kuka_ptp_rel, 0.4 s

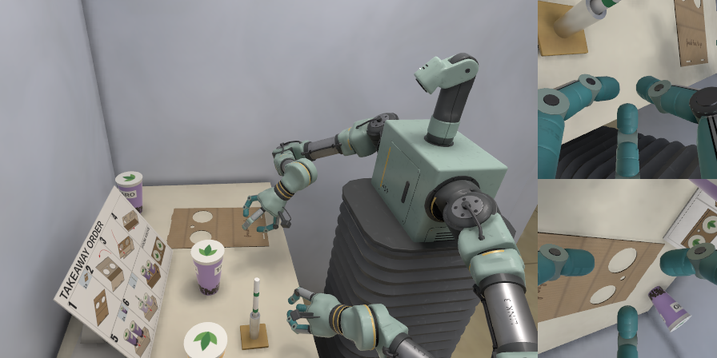R joints 53 36 -67 138 87 -146 143, 462 -157 948, 60 -8 -79, 79 -11 61, 55, tips 0 -36 137, 30 18 137, -30 18 137. L joints 51 74 -81 136 59 -27 -161, 384 168 941, 42 -70 -58, 30 -49 82, 16, tips 0 17 147, 14 -8 146, -14 -8 147. Torso joints 402. Base. Camera 581 747 1677, -16 -84 -52, -99 15 5

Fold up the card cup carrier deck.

R: PTP_REL {A1 1.35, A2 -1.43, A3 -1.77, A4 -0.54, A5 1.71, A6 -2.09, A7 2.90}
R: GRIP(55.2)
L: PTP_REL {A1 0.27, A2 1.28, A3 -1.12, A4 -0.70, A5 1.63, A6 2.63, A7 -3.46}
L: GRIP(16.9)
SET_base({forward 7.5, left -61.3, turn_left 4.26})
